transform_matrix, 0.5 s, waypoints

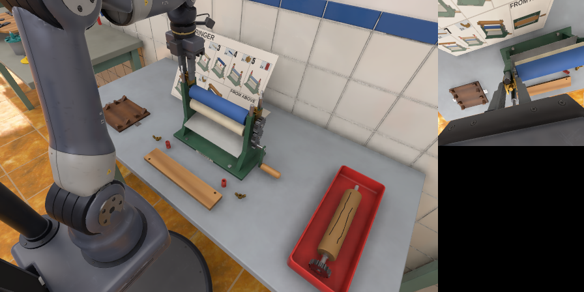R 490 135 239, 0 0 -100, 0 -100 0, 24. Camera 42 -352 607, 54 43 -73, 63 -77 2
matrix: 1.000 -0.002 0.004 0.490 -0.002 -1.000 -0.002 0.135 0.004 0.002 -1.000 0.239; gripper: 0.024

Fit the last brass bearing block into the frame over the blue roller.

matrix: 1.000 -0.003 0.008 0.490 -0.003 -1.000 -0.007 0.135 0.008 0.007 -1.000 0.227; gripper: 0.000
